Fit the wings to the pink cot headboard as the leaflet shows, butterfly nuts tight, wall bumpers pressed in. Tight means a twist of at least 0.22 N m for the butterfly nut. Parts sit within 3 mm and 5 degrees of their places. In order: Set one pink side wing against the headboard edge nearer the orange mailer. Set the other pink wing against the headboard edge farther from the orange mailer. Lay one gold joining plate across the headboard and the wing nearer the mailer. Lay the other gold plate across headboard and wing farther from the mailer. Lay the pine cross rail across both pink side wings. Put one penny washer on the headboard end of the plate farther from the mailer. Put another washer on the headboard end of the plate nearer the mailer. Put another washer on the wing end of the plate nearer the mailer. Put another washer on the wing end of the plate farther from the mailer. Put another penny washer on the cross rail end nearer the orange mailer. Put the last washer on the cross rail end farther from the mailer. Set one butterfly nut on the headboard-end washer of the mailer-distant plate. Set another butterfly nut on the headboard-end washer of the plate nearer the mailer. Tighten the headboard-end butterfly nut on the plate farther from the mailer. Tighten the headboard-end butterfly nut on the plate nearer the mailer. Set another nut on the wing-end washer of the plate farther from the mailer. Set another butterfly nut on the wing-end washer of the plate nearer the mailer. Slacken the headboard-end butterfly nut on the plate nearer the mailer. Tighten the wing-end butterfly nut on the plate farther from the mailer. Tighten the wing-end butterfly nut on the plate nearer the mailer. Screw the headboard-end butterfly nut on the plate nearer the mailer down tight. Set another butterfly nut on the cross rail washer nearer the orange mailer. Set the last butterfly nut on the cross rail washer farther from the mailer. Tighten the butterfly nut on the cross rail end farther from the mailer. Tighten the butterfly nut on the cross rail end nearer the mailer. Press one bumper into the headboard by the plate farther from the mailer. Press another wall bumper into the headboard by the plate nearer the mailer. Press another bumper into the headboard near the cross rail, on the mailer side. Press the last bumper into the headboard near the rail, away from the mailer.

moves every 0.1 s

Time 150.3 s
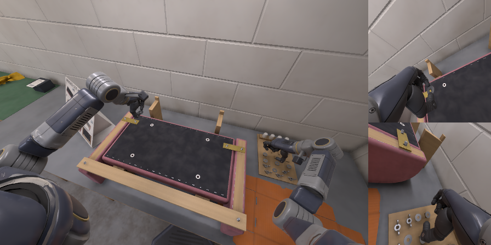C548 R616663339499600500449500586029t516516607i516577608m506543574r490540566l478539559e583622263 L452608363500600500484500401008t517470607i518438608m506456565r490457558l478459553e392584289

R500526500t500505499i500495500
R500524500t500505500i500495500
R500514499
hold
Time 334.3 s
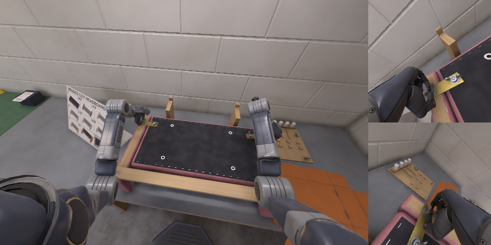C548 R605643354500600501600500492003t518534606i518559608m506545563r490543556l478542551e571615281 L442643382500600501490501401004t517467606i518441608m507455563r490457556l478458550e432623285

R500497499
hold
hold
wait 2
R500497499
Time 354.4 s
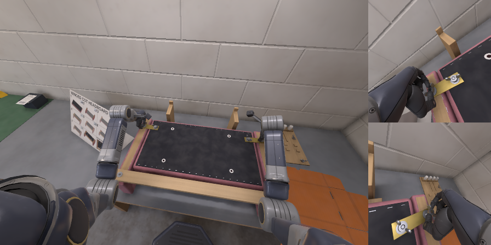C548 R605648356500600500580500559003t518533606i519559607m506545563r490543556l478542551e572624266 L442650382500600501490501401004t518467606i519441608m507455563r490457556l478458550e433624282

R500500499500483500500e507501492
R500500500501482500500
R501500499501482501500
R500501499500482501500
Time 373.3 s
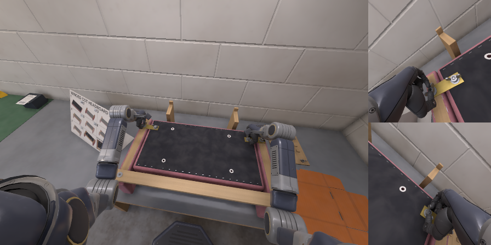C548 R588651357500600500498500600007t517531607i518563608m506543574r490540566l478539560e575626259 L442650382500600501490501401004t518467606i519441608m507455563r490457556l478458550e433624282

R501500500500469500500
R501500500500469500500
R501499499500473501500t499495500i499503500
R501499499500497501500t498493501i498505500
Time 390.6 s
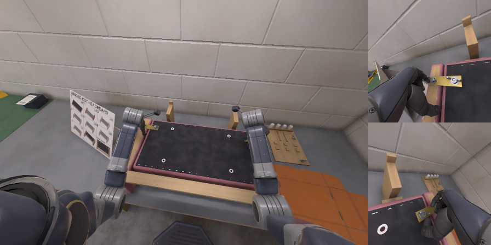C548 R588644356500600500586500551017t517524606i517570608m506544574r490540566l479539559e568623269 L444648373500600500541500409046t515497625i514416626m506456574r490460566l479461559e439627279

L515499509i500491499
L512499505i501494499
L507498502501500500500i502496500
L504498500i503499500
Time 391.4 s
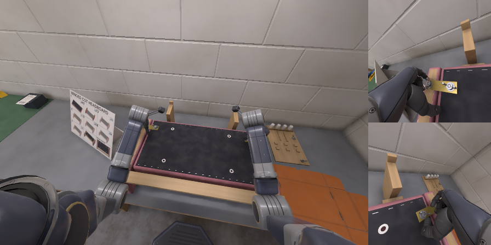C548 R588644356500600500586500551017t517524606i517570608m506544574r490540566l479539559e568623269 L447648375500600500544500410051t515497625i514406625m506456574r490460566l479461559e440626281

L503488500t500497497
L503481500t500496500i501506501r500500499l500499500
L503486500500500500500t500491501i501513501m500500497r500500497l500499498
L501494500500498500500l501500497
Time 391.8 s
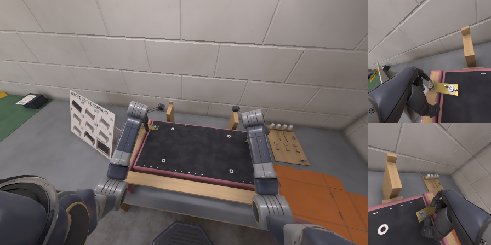C549 R588644356500600500586500551017t517524606i517570608m506544574r490540566l479539559e568623269 L448643375500600500544500410043t515492624i515412626m506456573r490460565l479461559e439625283

L499499501500496500500t500491501i500509500m500500497r500500497l501500497
L498501501500495500500t500506497i499495495m500500503r500500502l500500502
L497502501500494500500t500505492i500501484
L497503502501493500500t500502488i501503482
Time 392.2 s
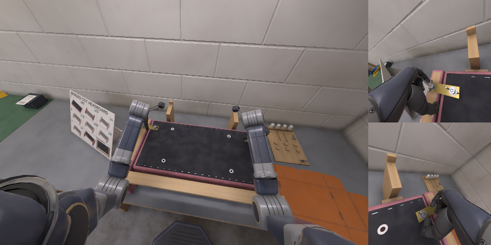C549 R588644356500600500586500551017t517524606i517570608m506544574r490540566l479539559e568623269 L447643376500600500551500414039t515490622i515418621m507456574r490460565l479461558e440625284

L497503502501493500500t501493488i500503493
L497504501500493500500t500495497i500501501m500500499r500500499l500500499
L497504502500492500500t500496493i500503498m499500500r500500501l501500500
L497503502500492500500t501497494i501502495
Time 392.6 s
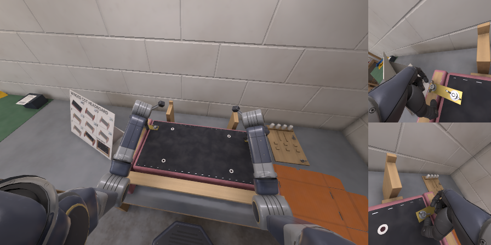C549 R588644356500600500586500551017t517524606i517570608m506544574r490540566l479539559e568623269 L446645377500600500559500419031t516485613i515421613m506456574r490460565l478461559e441624286

L497503502500492500500t501498494r500500501l500500501
L497504502500491500500t500497498i500501499
L496502502500490500500t500495500i500505500m501500500
L496500502500490500500
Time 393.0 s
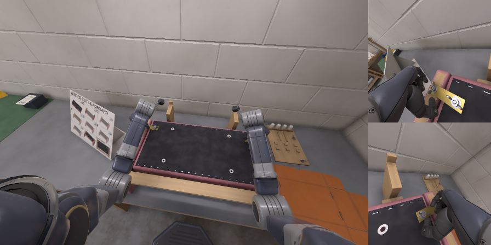C549 R588644356500600500586500551017t517524606i517570608m506544574r490540566l479539559e568624269 L444647379501600500571500429025t516481607i516425608m506456574r490460566l478461560e442623288

L497500502500491500500i501505500
L497501502500491500500t501493500i501505500
L498506501t501493500i501505500
L500510499t501493500i500505500
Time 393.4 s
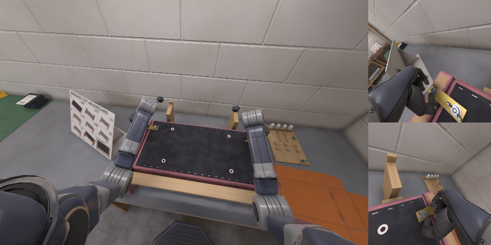C549 R588644356500600500586500551017t517524606i517570608m506544574r490540566l479539559e568624269 L443648380501600500579500438015t517474607i517432608m507456574r490460566l478461560e443621291

L500510498t500499500i500505500
L500508499i500504500
L500504499t500500499
Lt500497500
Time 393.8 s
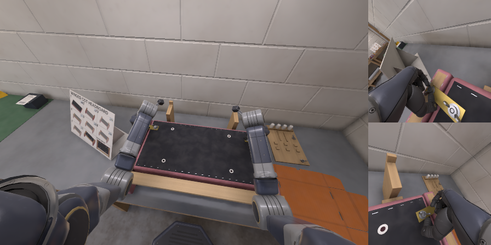C549 R588644356500600500586500551017t517524606i517570608m506544574r490540566l479539559e568624269 L443652380501600500579500438011t517472607i518437608m507456574r490460566l478461560e443622290

L500499499t500499499i500503499r500500499
Lt501496498i501506497m500500497r500500498l501500498
L500499499500504500500t500499499i500502499m499500500r499500500l501500500
L500499499500521500500t501496498i501504498m500500498r500499498l500500498
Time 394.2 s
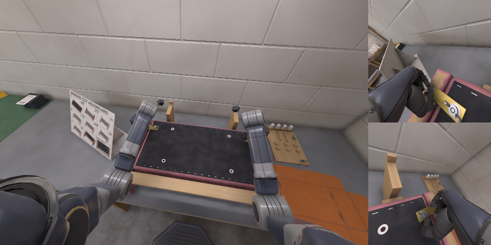C549 R588644356500600500586500551017t517524606i517570608m506544574r490540566l479539559e568624269 L443652380501600500574500433006t518468605i518439607m506456573r490460565l479461559e443622289

L500500499500538500500t500500501i500498501m500500502r500500501l500500501e484509481
L500500499501544500500t500501501i500498501
L501500500501545500500i499497502
L501499500501545500500
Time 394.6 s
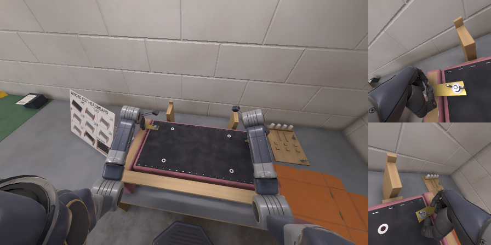C548 R588644356500600500586500551017t517524606i517570608m506544574r490540566l479539559e568623269 L443652381500600500517500401007t518468606i518436608m506456574r490460566l479461559e437625282

L501500500500545500500t499501501
L501500501500546500500
L501500500501545500500
L502500500501541500500i500501499
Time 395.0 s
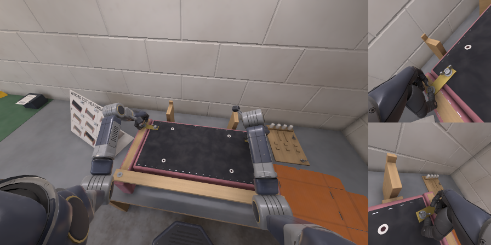C548 R588644356500600500586500551017t517524606i517570608m506544574r490540566l479539559e568623269 L443652382500600500451500413009t519469607i517435609m506456574r490460566l479461560e429622285

L502500500500537500500t497500500i500502499
L502500500500536500500t496499500
L502499500500536500500
L502499499501536500500i500503499
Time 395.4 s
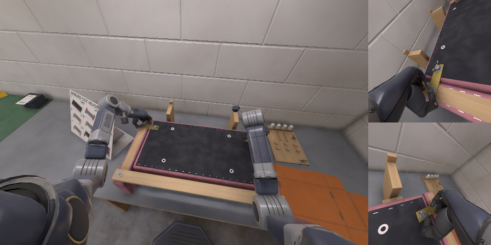C548 R588644356500600500586500551017t517524606i517570608m506544574r490540566l479539559e568623269 L443651382500600500413500450009t521470607i517436609m506456574r490460566l479461560e424612295

L503500499501536500500t494498499
L503500499500536500500i501503498
L503500499500533500500t492498499i501504497
L503500499500520500500t491498499
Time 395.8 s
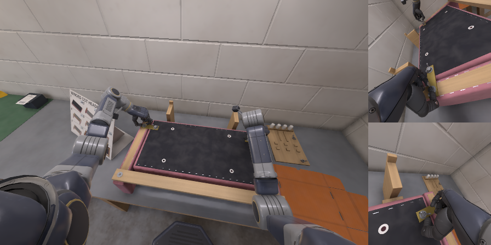C549 R588644356500600500586500551017t517524606i517570608m506544574r490540566l479539559e568623269 L444651382501600500400501496009t523470607i517436609m506456574r490460566l479461560e425598309

hold
Lt493497499i501505498m500500499
Lt494493497i501507496m500500497r500500497l500500498
L502500498501500500500t496492497i502508496m500500498r500500498
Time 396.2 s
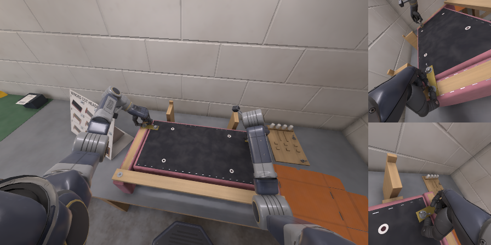C549 R588644356500600500586500551017t517524606i517570608m506544574r490540566l479539559e568623269 L444651382501600500400501497008t524469607i518436608m506456573r490460565l479461559e426596310

L502499497501493500500t495495498i501506497
L502499497500486500500t495500500i501501499m500500501r500500501l500500501
L501499496500483500500t495502500i500498500m500500502r500500502e493517484
L501499497500482501500t494503500i499496500
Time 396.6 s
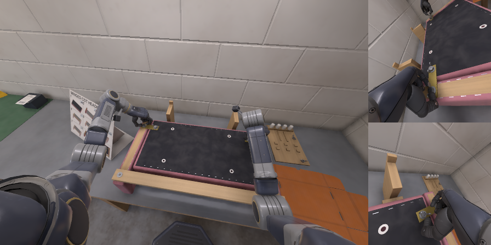C549 R588644356500600500586500551017t517524606i517570608m506544574r490540566l479539559e568624269 L444652382501600500403501476010t521471607i518436608m506456573r490460565l478461559e423603304

L501498497500482500500t494503500
L500498498500481500500t495505500i499495499
L499498499500481500500i500497499
L499496499500482500500t500503500
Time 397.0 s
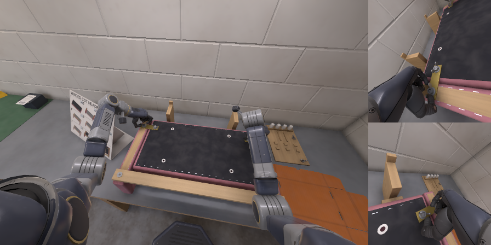C549 R588644356500600500586500551017t517524606i517570608m506544574r490540566l479539559e568624269 L443651382501600500414501449017t515476606i517431607m506456574r490460566l478461559e423611296

L500488498500485500500
L504483494500490500500t502499500
L516486481t501496499i500504499m500500499r500500499
L529491468t501497500i500502501m499500500r500499500
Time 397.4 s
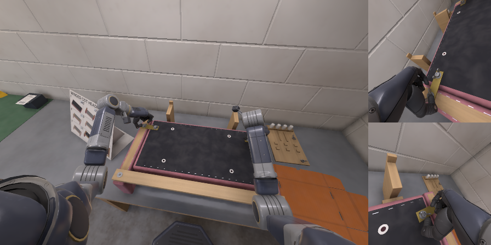C549 R588644356500600500586500551017t517524606i517570608m506544574r490540566l479539559e568623269 L448645376501600500421501439015t517474606i517433607m506456574r490460565l478461559e424616291

L535495461500503500500t501493498i501506498m500500499r500499499
L537497459500505500500t501498501i500502501m500500501r500500501
L537498459500505500500t501497499i501504499m500500499r499500500
L537498460500504500500t501492497i502509497m500500497r500500497l501500497
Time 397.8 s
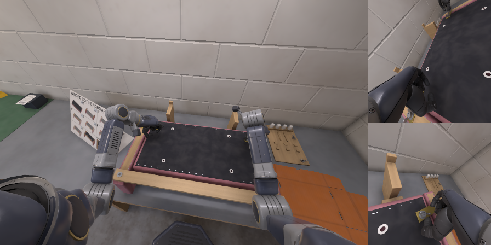C548 R588644356500600500586500551017t517524606i517570608m506544574r490540566l479539559e568623269 L464644359501600501417501444009t518470606i518437607m506456573r490460566l478461559e430625279

L537498460499504500500t500500499i500502499m500500501r500500501l501500500
L537499459499504500500t500495498i500506498m500500499r500500499l501500499
L536499459500505500500t500503503i499497503m500500502r500500502l500500502
L536498460500505500500t500499500i500502500m500499500r500500499l500500501
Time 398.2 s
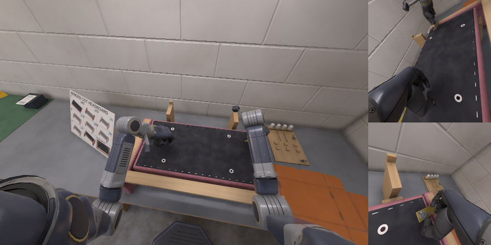C548 R588644356500600500586500551017t517524606i517570608m506544574r490540566l479539559e568623269 L480644341500600501414501449003t518466605i518440606m506457573r490460565l479461559e438630267

L537498460499504500500t500502502i500498502m500500502r500500501
L537498460500504500500t500496499i501504499m500500499r500500499l500500499
L536499459500504500500t500499501i500500501m500500501r500500501l500500501
L536499459500504500500t500495498i500504498m500500499r500500499l500500499
